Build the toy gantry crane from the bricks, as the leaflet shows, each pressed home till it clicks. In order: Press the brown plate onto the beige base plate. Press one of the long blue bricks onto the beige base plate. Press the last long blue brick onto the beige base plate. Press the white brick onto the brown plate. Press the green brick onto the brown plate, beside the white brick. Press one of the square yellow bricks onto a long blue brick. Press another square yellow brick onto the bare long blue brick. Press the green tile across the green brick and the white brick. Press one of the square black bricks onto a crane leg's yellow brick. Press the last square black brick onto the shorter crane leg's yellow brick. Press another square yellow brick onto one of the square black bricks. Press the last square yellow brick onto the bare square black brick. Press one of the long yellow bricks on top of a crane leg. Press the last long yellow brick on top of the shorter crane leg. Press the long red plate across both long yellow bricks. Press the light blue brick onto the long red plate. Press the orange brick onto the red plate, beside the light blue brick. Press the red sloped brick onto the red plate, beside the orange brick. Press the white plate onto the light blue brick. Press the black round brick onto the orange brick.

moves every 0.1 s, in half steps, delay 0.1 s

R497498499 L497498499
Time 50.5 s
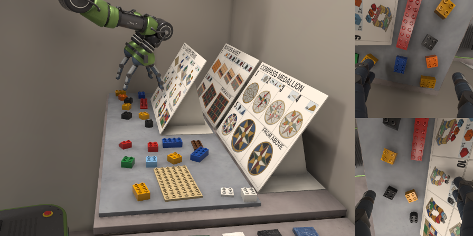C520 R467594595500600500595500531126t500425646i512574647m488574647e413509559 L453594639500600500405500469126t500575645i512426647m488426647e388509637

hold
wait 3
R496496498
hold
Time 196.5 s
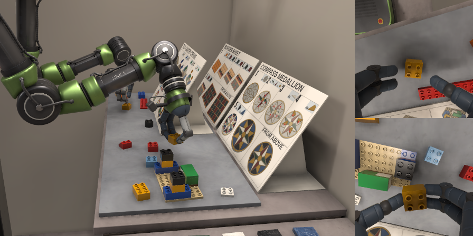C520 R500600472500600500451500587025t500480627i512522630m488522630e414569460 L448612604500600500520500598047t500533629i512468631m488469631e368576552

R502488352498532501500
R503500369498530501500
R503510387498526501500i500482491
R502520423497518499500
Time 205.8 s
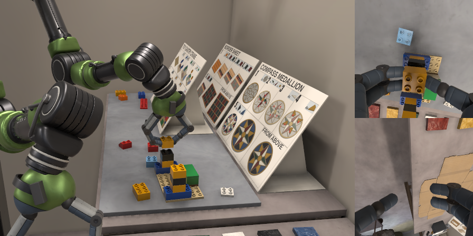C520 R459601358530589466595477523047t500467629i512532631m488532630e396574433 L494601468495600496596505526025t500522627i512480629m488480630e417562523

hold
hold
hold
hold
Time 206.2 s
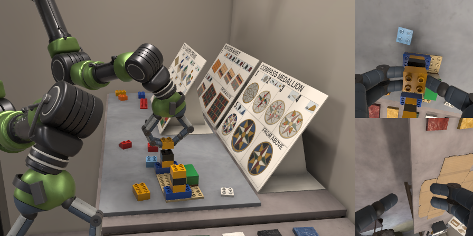C520 R459601358530589466595477523047t500467629i512532631m488532630e396574433 L494601468496600496597505526025t500522628i512480629m488480630e417562523

R498496504 L499498506
hold
hold
hold
L498508501502504496500
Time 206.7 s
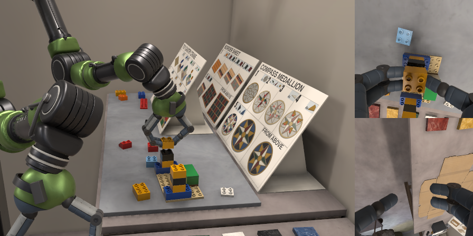C520 R459601358530589466595477523047t500467629i512532631m488532630e396574433 L494601468496600496596505526025t500522628i512480629m488480630e417562523

L500516500506506494500
L498520501506504494500
L500514500
L497510502
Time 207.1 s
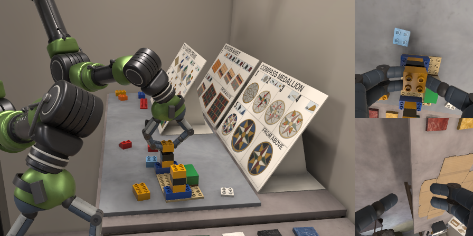C520 R458601358530589466595477523047t500467629i512532631m488532630e396574433 L494604468498600499597502524025t500522628i512480629m488480630e416563523

R499498503 L497506502
L495514503
L497522502
L495524503
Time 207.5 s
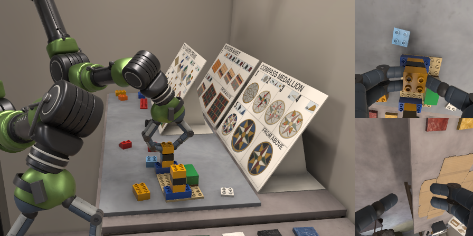C520 R459601358530589466595477523047t500467629i512532631m488532630e396574433 L494605468499600499597501524025t500522628i512480629m488480629e416563523

hold
L497510502
L498502501
L498500501
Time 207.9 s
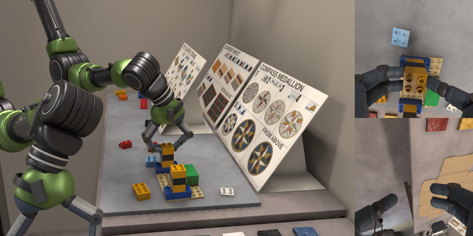C520 R458601358530589466595477523047t500467629i512532631m488532630e396574433 L494606468499600499597501524025t500522628i512480629m488480629e416563524

hold
hold
hold
R514494500495506496500 L498500501t500490496i500509496m500509496
R535488499489514490500 L498498501t500499500i500501500m500501500
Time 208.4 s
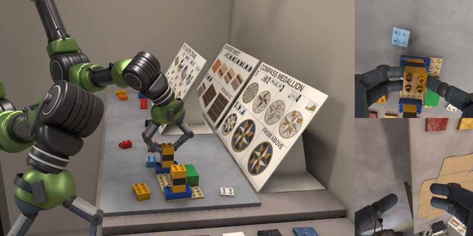C520 R459601358530589466595477523047t500467629i512532631m488532630e396574433 L494606468499600499597501524025t500522628i512480629m488480629e416563523

R567484501483524480500 Lt500501500i500499500m500499500
R589482506482534471500 L498494501t500503500i500497500m500497500
R605484512489546460500 L498480501t500503500i500497500m500497500
R608488522498554452500 L497464507t500505500i500494500m500494500
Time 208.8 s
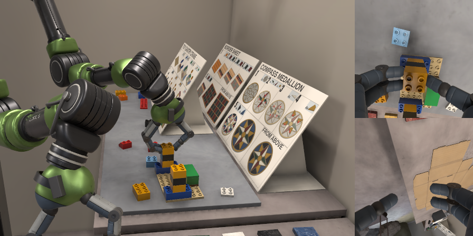C520 R469599358533583455594469513047t500467629i512532631m488532630e400574433 L494605468499600499597502524029t500525629i512478630m488478630e416563523

R597496531509558447500 L490452532500492500500
R582504536519558448500 L481454564500482500500t500502501i500496501m500496501
R565510544526560451500 L471468601500472500500
R551514551533560455500 L463486629500468500500
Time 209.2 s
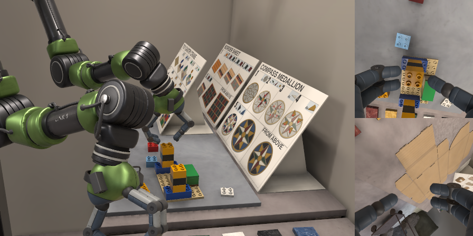C520 R487598361539573444580443481047t500467629i512532631m488532630e407571431 L493599472499600499596501528039t500529629i512473630m488473630e415564525

R539516558539560461500 L459500646502466499500
R529516562545560467500 L460508650503466501500
R519518568548562475500 L459508649503464501500
R511516574551562480500 L459508649501464502500
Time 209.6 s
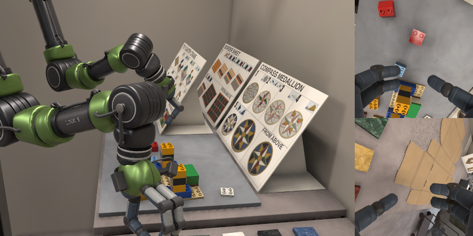C520 R495601371537576446551435443047t500467629i512532631m488532630e410570430 L487597496500600498589501546040t500529629i512472631m488472631e407571537

R501516580553560486500 L457508650501464502500
R493512587554560492500 L458510651503464501500
R481510594555560501500 L458510651503464501500
R470506599556560507500 L459508649502464499500
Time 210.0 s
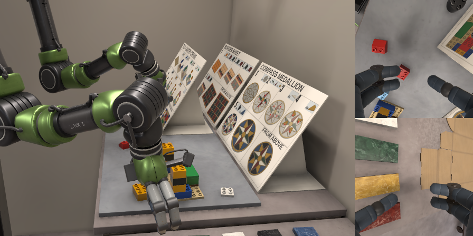C520 R496604384527587459517454413047t500467629i512532631m488532630e411570431 L481599522500600498577501564040t500529630i512472631m488472631e396575549

R453502605555560515500 L459508649502464499500
R439500609550560520500 L459508649503464501500
R421498611541558528500 L458508651503466501500
R413500609532556532500 L460508650503466501500
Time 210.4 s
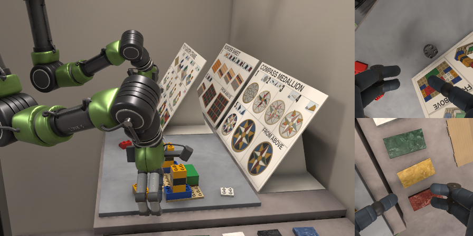C520 R488605406507599486480488403047t500467629i512532631m488532630e405572434 L473600551500600498559501581040t500529630i512472631m488472631e384577557

R430502603522560524500 L459508646503466501500
R455504594513568513500 L461508640503466501500
R486506587507574500500 L466508623503470501500
R503508581502578492500 L472506602503476501500
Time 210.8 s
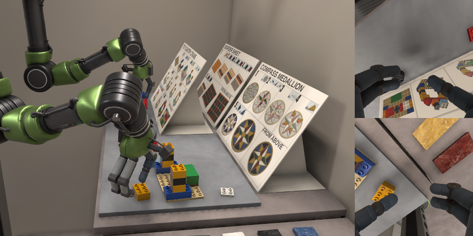C520 R477606422492600499451495413047t500467629i512532631m488532630e397575439 L467602573500600499543501590040t500529630i512472631m488472631e379577558

R511516574498576489500 L481504571503484501500
R512522564497570488500 L486502546503490501500
R508526547496558490500 L493502523502494499500
R505526527497542492500
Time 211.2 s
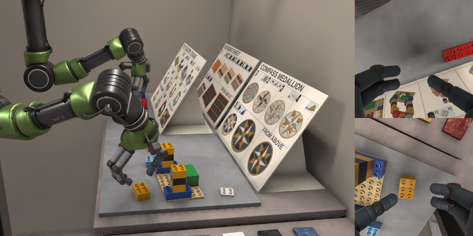C520 R479608435496600501417498444047t500467629i512532631m488532630e386577445 L464602588500600499532501595040t500529630i512472631m488472631e379577558

R500518512497526495500
hold
R498502501 L497498499
hold
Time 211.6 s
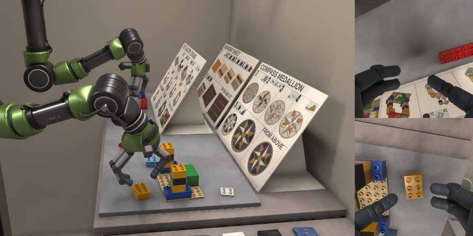C520 R480612439500600500408500462047t500467629i512532631m488532630e381577447 L464603589500600499531500595040t500529630i512472631m488472631e379577557

hold
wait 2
R499500498 L499500498
R498500497
hold
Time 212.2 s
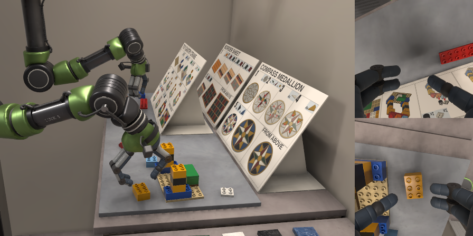C520 R480612439500600500408500462047t500467629i512532631m488532630e381577447 L463603589500600500531500595040t500529630i512472631m488472631e378577557

hold
hold
R500522496t500504500i500496500m500496500
R502544492500498500500i500495500m500495500
R502552492t500504500i500495500
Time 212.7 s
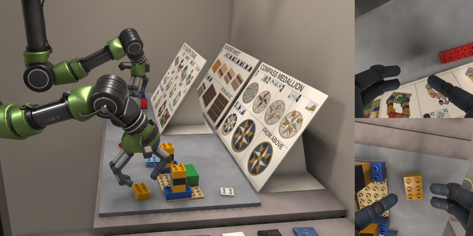C520 R480613438500600500408500462046t500468629i512531631m488532630e381577447 L464603589500600500531500595040t500529630i512472631m488472631e378577557

R501540494t500504500i500495500m500495500
R499522498t500504500i500495500m500496500
Rt500504500i500495500m500496500
Rt500504500i500495500m500496500
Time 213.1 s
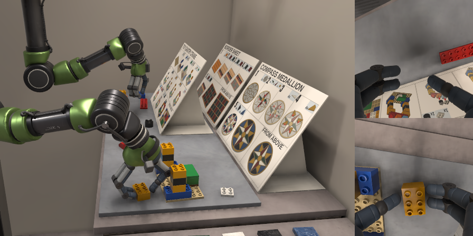C520 R480621437500600500408500461034t500474629i512524630m488525630e380577447 L464603589500600500531500595040t500529630i512472631m488472631e378577557

Rt500504500i500495500m500496500
Rt500500501i500499500m500496500
Rm500500501
Rt500508496i500494497m500495498
Rt500517490i500488494m500489495 Lt500501500i500499500m500499500
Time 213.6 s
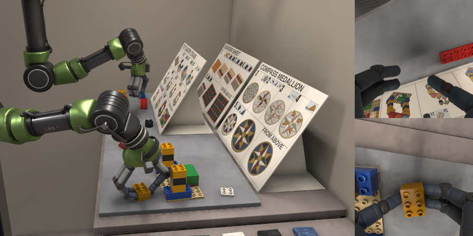C520 R480621437500600500408500461029t500475630i512522631m488522631e380577447 L464603589500600500531500595040t500529630i512472631m488472631e378577557

Rt500522485i500483491m500485492 Lt500506506i500494506m500494506
Rt500520487i500484492 Lt500521514i500480514m500480514
Rt500518489i500483492m500484492 Lt500536516i500465516m500465516
Rt500517490i500482492 Lt500536511i500462510m500462510
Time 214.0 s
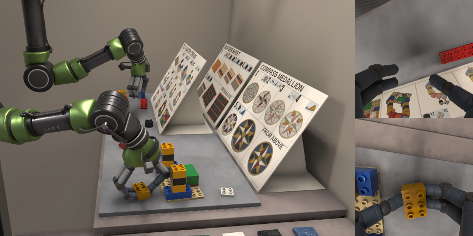C520 R480621437500600500408500461025t500479626i512521630m488522630e380577447 L464603589500600500531500595064t500541639i512460641m488460641e378577557

Lt500523504
Lt500513499i500487499m500487499
hold
hold
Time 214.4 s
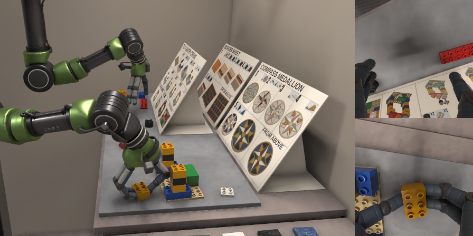C520 R480621437500600500408500461025t500479627i512521630m488522630e380577447 L464603589500600500531500595126t500573646i512427647m488427647e378577557

R498480501 L496500505500498500500t500496500i500504500m500504500
R497458499500502500500 L491500513t500488500i500512500m500512500
R496424498500508500500 L488500522500494500500i500512500m500512500
R501398494500514500500 L483498529500492500500t500490500i500511500m500511500
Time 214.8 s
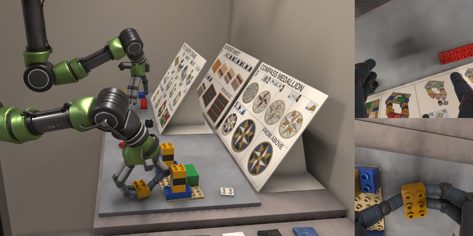C520 R480618437500600500408500461025t500479627i512521630m488522630e380577447 L463603589500600500530500595121t500569646i512431647m488431647e378577557

R527386495500518500500 L479498539500490500500t500490500i500511500m500511500
R561392495500520500500t500517491i500482491m500483491 L477500545500490500500t500489500i500511500m500511500
R592418499500520500500 L473500555500488500500t500490500i500511500m500511500
R602450505500518500500 L470500561503484501500t500490500i500511500m500511500
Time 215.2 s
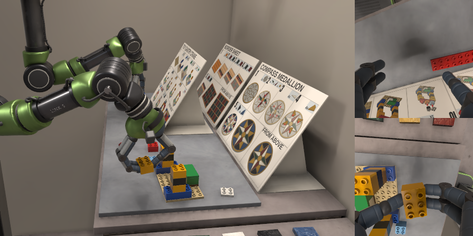C520 R484600436500600500405500470025t500479627i512521630m488522630e389577446 L460603596500600499525501597093t500556646i512446647m488446647e378577557

R585484508500514500500 L467500568503482501500t500489500i500511500m500511500
R556508507499510498500 L463500573501482502500t500489500i500511500m500511500
R525514503 L461500574500482500500t500489500i500512500m500512500
L461500574500482500500t500493500i500505500m500505500
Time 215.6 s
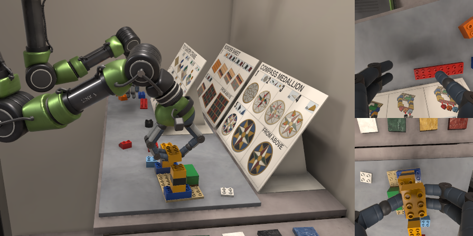C520 R501596437500600500402500480025t500479627i512521630m488521630e404573444 L454603609500600499514501599065t500542646i512460647m488460647e379577557

R500500500 L462500576502482499500t500491498i500507499m500507499
L464500574502482499500t500497500i500503500m500503500
L464500574503482501500t500491498i500507499m500508499
L464500574501482502500t500480495i500516497m500516497
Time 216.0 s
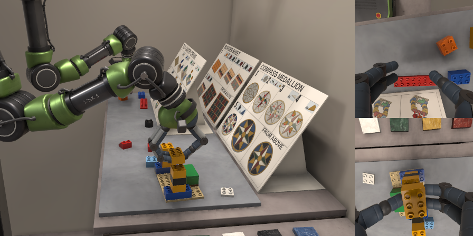C520 R501596437501600499402500480025t500479627i512521630m488521630e404573444 L449603621501600499505501600050t500534645i512467646m488467647e381577558

L464500574501482502500t500494499i500504499m500504499
L464500574500482500500t500506502i500497501m500496501
L461500574502482499500t500512503i500492502
L463500573502482499500
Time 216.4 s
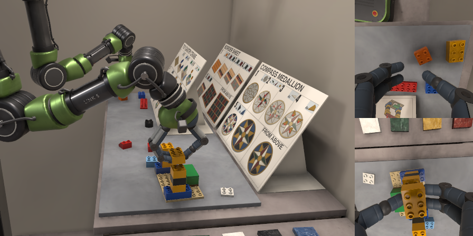C520 R501596437501600499402500480025t500479627i512521630m488521630e404573444 L443604634500600499494501600034t500525644i512474645m488474646e384577562

Rt500517492 L464502567503482501500
L468504562501484502500
L473508555501486502500
L477512545500488500500
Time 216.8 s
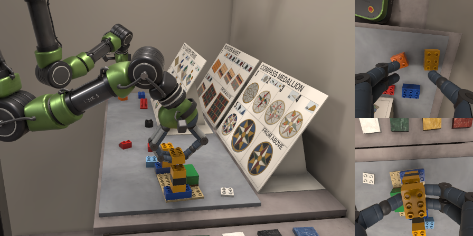C520 R501596437501600499402501480025t500478628i512520630m488521630e404573444 L437604646500600500483501599047t500533645i512469647m488469647e387576567

L481516533502490499500
L487518525502492499500
L491516515
L494514506501496502500
